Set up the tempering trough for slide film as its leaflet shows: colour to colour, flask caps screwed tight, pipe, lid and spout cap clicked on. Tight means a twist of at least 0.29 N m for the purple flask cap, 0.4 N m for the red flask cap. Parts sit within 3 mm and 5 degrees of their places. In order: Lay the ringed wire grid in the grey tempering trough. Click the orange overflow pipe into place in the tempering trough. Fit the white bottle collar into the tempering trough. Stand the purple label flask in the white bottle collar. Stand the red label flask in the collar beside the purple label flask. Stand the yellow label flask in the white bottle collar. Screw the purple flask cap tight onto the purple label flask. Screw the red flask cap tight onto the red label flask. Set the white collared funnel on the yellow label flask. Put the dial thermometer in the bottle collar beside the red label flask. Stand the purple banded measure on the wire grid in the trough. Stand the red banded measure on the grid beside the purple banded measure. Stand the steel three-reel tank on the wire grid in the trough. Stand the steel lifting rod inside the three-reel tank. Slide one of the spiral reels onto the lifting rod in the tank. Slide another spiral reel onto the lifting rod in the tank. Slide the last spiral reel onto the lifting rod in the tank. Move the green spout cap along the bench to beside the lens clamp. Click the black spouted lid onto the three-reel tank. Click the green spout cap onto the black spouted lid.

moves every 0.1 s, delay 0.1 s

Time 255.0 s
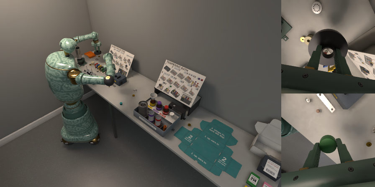C541 R426750613500600499596500529038e436713544 L365753757499600501600501491030e297712741

L543488455499493499500
L539489452499493500500
L536489450500494500500
L534489447500494499500
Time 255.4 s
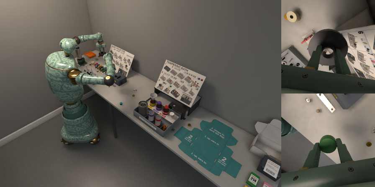C541 R426750613500600499596500529038e436713544 L384749739499600500600501501030e313707739

L530490445500494499500
L526490444500494500500
L524490443499494500500
L523489442499494500500
